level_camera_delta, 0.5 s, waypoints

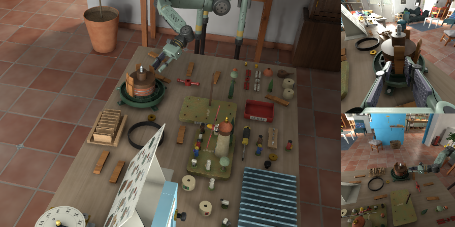R -42 1124 1634, -62 43 -66, -73 0 68, 32. Base. Camera 1251, 1 66 75, 100 -2 0

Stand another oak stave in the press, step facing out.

R623443449532478503504 B500500500
